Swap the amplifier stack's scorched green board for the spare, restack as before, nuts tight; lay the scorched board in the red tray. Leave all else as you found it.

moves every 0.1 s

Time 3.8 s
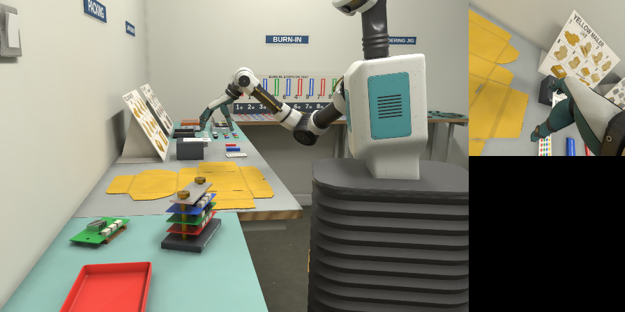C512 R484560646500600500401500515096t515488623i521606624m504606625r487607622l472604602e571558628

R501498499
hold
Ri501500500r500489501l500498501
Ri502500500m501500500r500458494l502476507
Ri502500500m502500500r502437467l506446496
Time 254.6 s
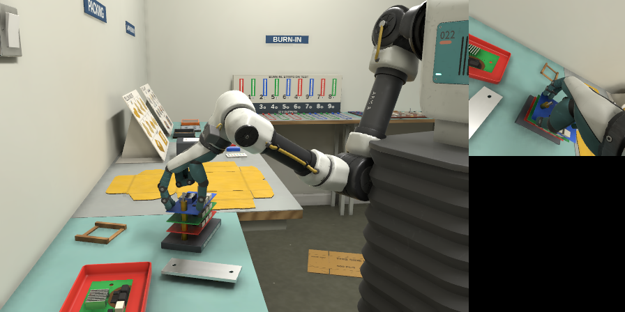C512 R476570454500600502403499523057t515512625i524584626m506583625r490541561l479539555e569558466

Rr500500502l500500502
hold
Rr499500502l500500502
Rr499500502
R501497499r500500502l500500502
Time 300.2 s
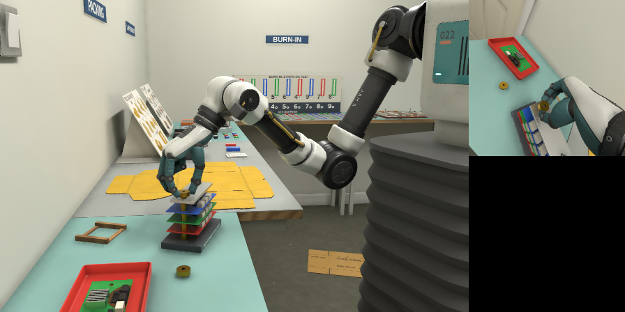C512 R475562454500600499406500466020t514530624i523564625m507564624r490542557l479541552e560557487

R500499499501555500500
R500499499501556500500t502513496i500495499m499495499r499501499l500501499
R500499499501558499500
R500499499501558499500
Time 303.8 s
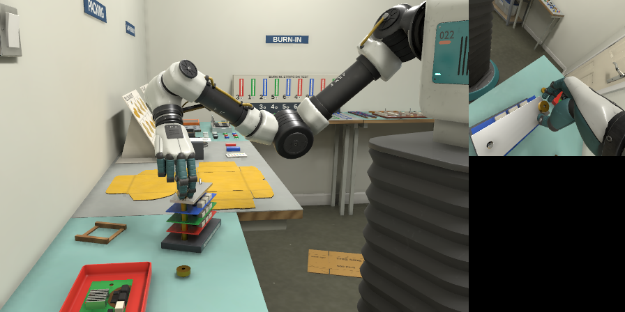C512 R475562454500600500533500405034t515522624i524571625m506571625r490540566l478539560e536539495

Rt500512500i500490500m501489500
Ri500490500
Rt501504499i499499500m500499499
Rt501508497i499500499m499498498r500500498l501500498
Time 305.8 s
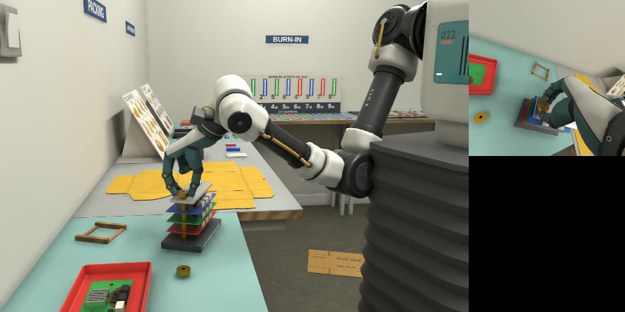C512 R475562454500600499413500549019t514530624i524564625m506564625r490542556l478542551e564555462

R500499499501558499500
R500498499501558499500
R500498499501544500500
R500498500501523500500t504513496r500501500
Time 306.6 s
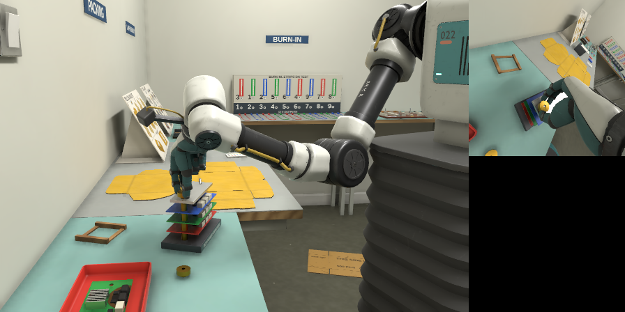C512 R475563454499600500464500593019t514530624i524564625m506564625r490543556l478542551e555547452

R500498500500493499500t500502500i500499500m500499500
R500499500500475499500t500498500i500501500m500502500
R501499500500457499500t500497500i500504500m500504500
R502499500500445499500t500494500i500506500m500506500r500499501l500500501
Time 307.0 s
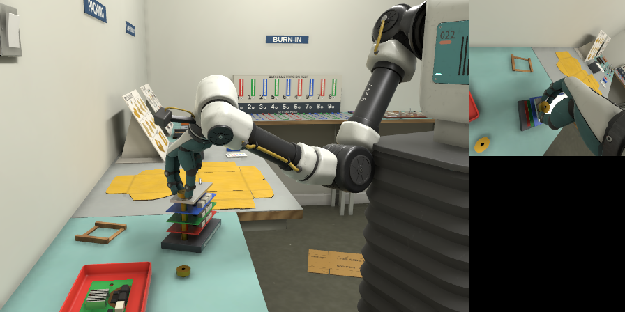C512 R475563454500600500432500573026t514526624i524566625m506567625r490543556l478542551e559550455

R502498500500443500500t500494500i500506501r500498503l501498503
R502498500500442500500t501496500r500497504l501497504
R501499500500443501500t501499500m500502500r500499506l500499503
R501499500500443501500i500501500l500500502
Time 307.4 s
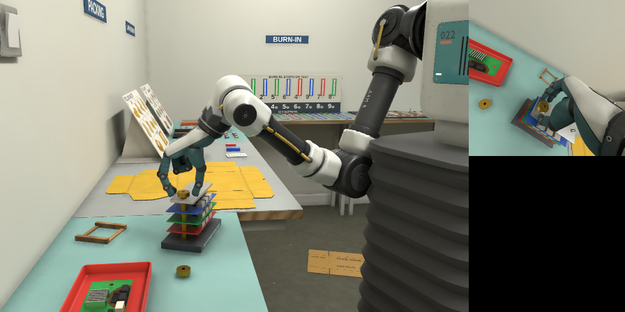C512 R475563454500600500400500506035t515521624i524571626m506571625r490540562l478540555e564557468

R501499499500444500500r500499503l501500502
R502498499500445500500r500500502l501500502
R502498499500445499500r500500502
R502499500500445499500r500500502l500500502
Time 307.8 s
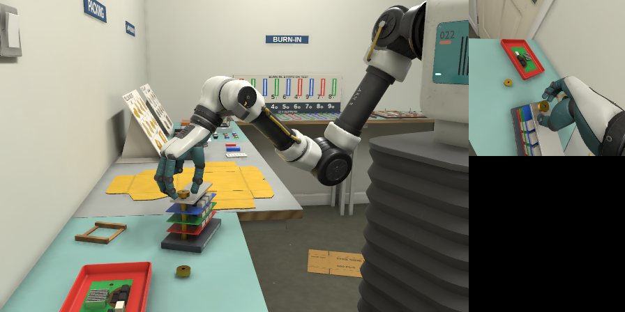C512 R475562454499600501422500437035t515522624i524571625m506572625r490540565l479540557e558556491

R501499500499444499500
R500499500499442499500r500500501l500500502
R500498500499442499500
R500497500499442499500
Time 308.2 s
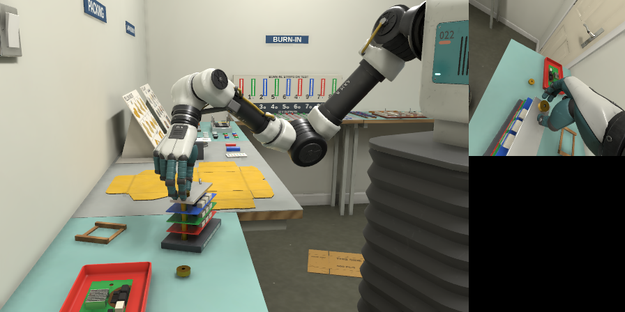C512 R475563454499600501487500401035t515522624i524571625m506572625r490540566l478539559e546546503

R500498500500444499500
R501497499499459499500
R502497498499480500500
R502498500500495500500
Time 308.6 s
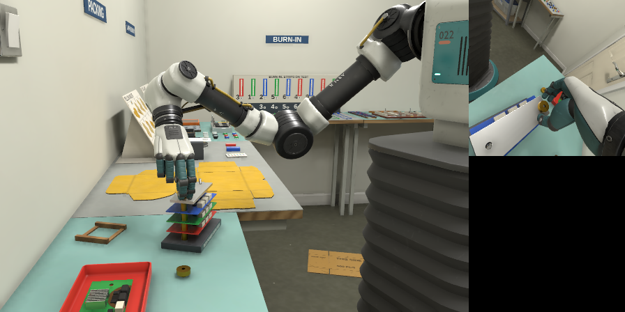C512 R475562454500600499533500406035t515522624i524571625m506572625r490540566l478539559e536539495

hold
hold
Rt500509500i500490500m500491500
Rt500512500i500489500m500489500
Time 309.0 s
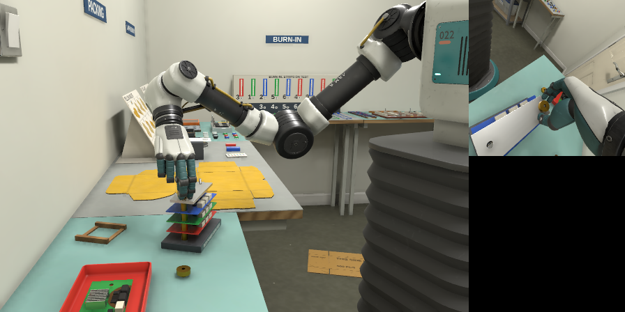C512 R475563454500600500533500406026t515526624i524566626m506567625r490540566l478539559e536539495

Rt500502500i500499500m499500500
Rt501504499i499499499m500500499r500500499l501500499
Rt501510497i499496498m500498498r500500497l501500497
Rt501514496i499492498m500493498
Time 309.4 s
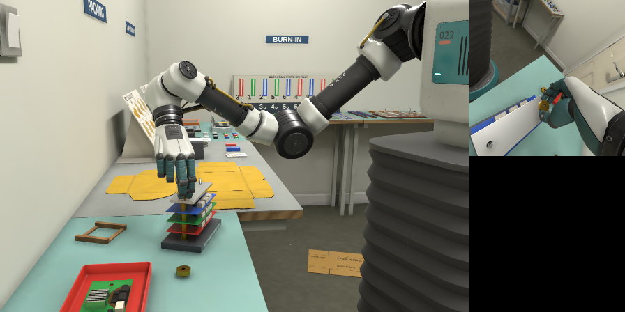C512 R475563454500600500533500405020t515530624i524565625m506566624r490540564l479540557e536539495

R501498499500508500500i499492498r500500497l501500497
R501498499500528500500r500500497
R502498500500547500500l500500498
R502498500500556501500r500500497l500500498
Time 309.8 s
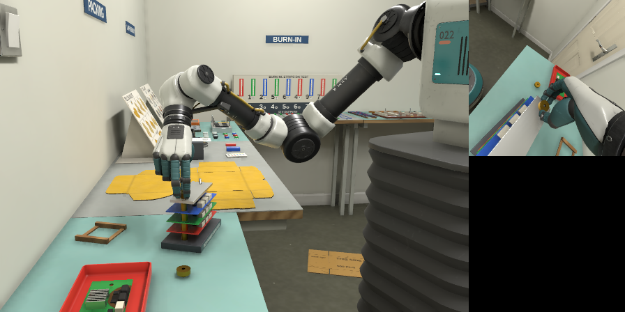C512 R475563454500600500492500400019t514531624i524565625m506564624r490540561l479540555e541543501

R502498499500557501500l500500498
R501498498500558500500r500501497l500501498
R501498498500559500500
R501498499500557500500
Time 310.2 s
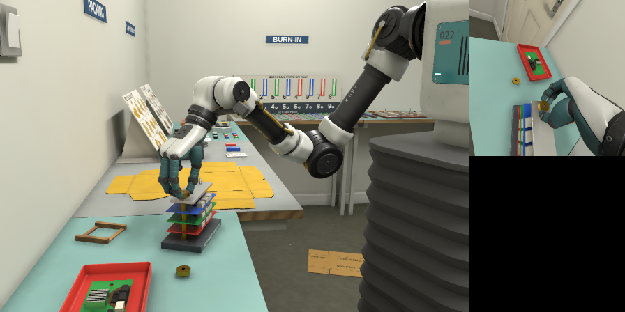C512 R475563454500600500425500434019t514530624i524564625m506564624r490541558l479541552e555553498

R501498499501556500500t503512497r500501498l500501499
R500498499501555500500
R500498499501556500500
R501499499501556500500t502513496r499502499l500501499
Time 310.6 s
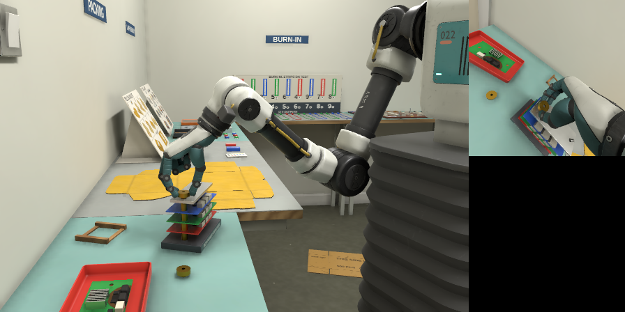C512 R475563454500600499400500502019t515530624i524564625m506563624r490542556l478541551e564558475

R501499498501558499500
R500498498501558499500
R500498499501559499500
R500498499501558500500
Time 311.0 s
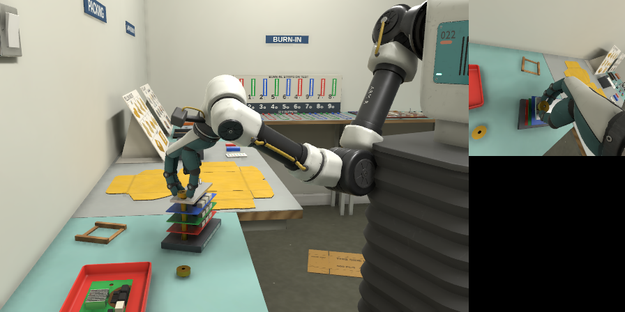C512 R475563454500600499430500571019t514530624i524564625m506563624r490543556l478542551e562553457

R500498499501553500500
R500498499501535499500
hold
R501498500500503499500
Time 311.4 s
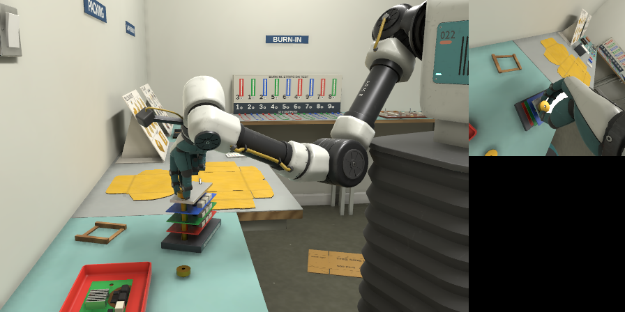C512 R475563454500600500463500593019t513530624i524564625m506564624r490543556l478542551e555546452

hold
Rt505513497
R501498500500499499500t502506499i499497500m500498500
R501498500500497499500t499500500i500501500m500501500
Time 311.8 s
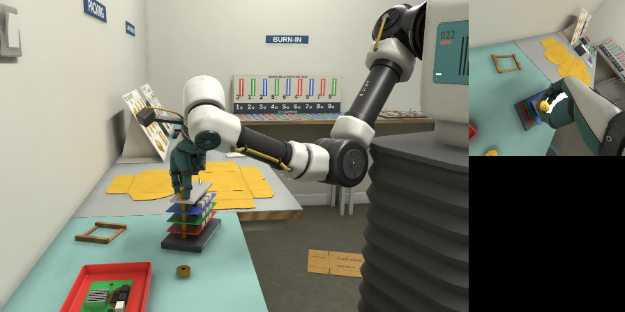C512 R475563454500600500463500593020t514529624i524564626m506564625r490543556l478542551e555546452

R500498500500483499500t499498500i500502500m500503500
R501499499500464500500t500496500i500504500m500505500
R502499500500449500500t501494500i500506500m500507500r500498502l500499502
R503499500500443500500t501494500i500505500m500505501r500499504
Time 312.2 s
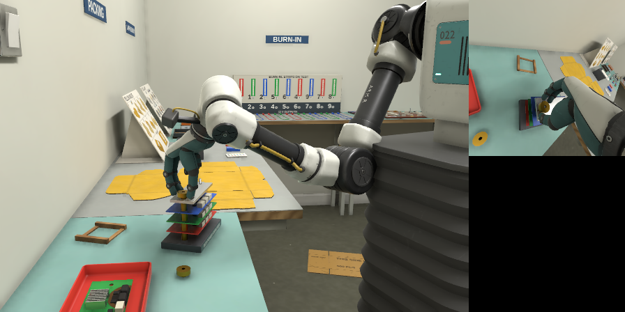C512 R475563454500600500424500565031t514524624i524569625m506570624r490542557l478542552e561551456

R502498501500442500500t501497500r501497504l501498505
R501498500500443500500t501499500i500502500r500499506l501497504
R501498499500443500500r500500504l501498505
R501498499500444500500r500500504l501499504
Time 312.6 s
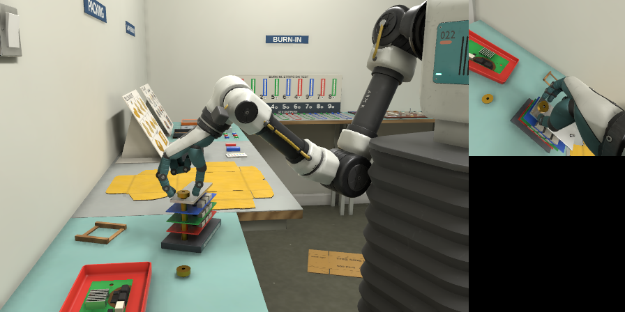C512 R475563454500600500400500494035t514521624i524572625m506572625r490541563l479539558e564557471

R501499499500445500500l501500502
R502499500499445500500r500500502l500500501
R502499500499444500500
R502499500499444499500r500500501
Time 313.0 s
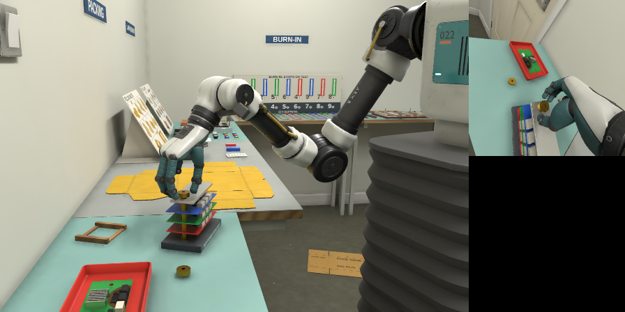C512 R475563454499600501430500428035t515521624i524572625m506572625r490540565l479539559e557554495

R501498500500444499500
R500498500500443499500
R500498500499443499500
R500498500499442499500
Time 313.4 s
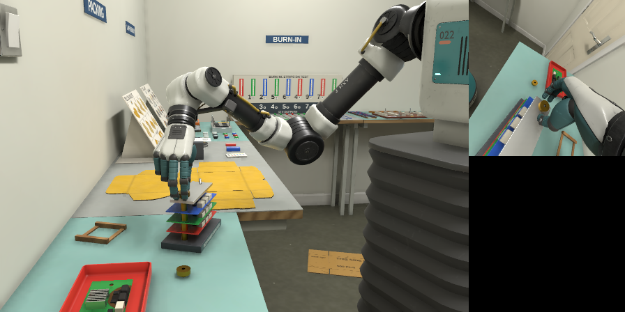C512 R475563454500600500498500400035t515521624i524572625m506572625r490540566l478539559e544545502

R500498499499452499500
R501497499500471500500
R502498500500490500500
hold
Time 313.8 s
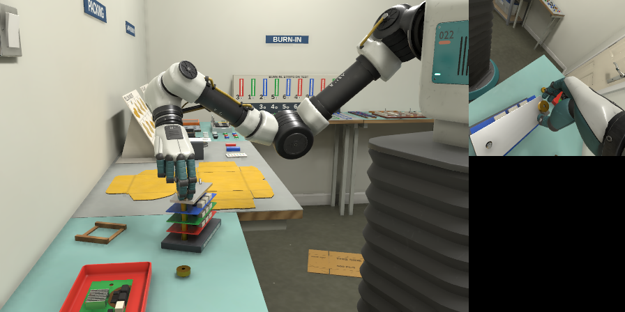C512 R475563454500600500533500406035t515521624i524572625m506572625r490540566l478539559e536539495

hold
Rt500505500i500495500m500495500
Rt501505500m500496500
Rt501511498i499495499m500495498r500500499l500501499
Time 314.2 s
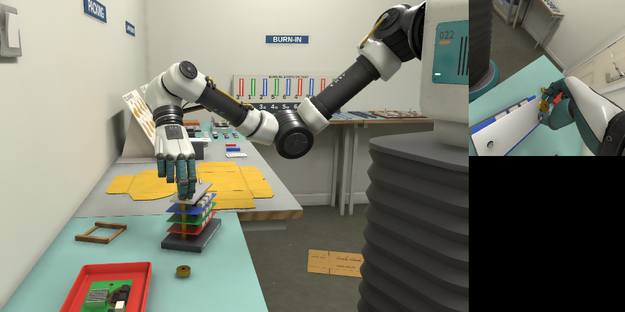C512 R475563454500600500533500405027t515526624i524568625m506568625r490540566l478539559e536539495

R501498499t500504500i500495500m500495500r500500501l500500501
Rt500502500
Rt500496501i500502500m500497501r500500501
Rt500506499i499497499m500498499r500500499l501500499
Rt501518494i498491497m500493496r500500497l501500497
